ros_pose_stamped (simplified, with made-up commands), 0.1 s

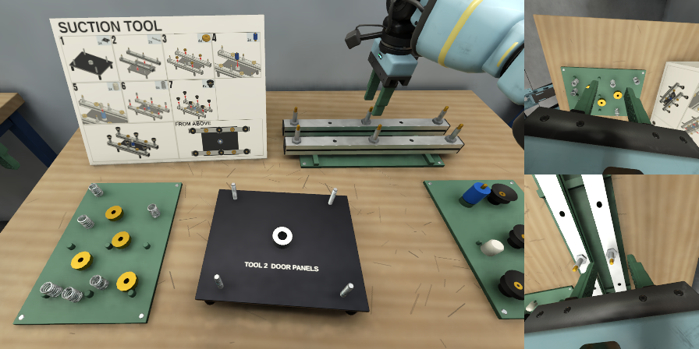R 695 -261 957, 0 0 -100, 100 1 0, 52. L 422 385 1016, 1 0 -100, 98 -18 1, 46. Base. Head 0 50. Camera 199 0 1283, 65 0 -76, 0 -100 0
right_pose: {position: {x: 0.6952, y: -0.2608, z: 0.9566}, orientation: {x: 0.704, y: 0.710, z: 0.001, w: 0.001}}
right_gripper: {position: 0.0522}
left_pose: {position: {x: 0.4217, y: 0.3851, z: 1.0162}, orientation: {x: 0.767, y: 0.642, z: 0.005, w: 0.001}}
left_gripper: {position: 0.0457}
base: {forward: 0.0000, left: 0.0000, turn_left: 0.000}
head: {pan: -0.001, tilt: 0.870}

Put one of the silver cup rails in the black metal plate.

right_pose: {position: {x: 0.6952, y: -0.2608, z: 0.9236}, orientation: {x: 0.704, y: 0.711, z: 0.001, w: 0.001}}
left_pose: {position: {x: 0.4217, y: 0.3851, z: 1.0162}, orientation: {x: 0.723, y: 0.691, z: 0.005, w: 0.001}}
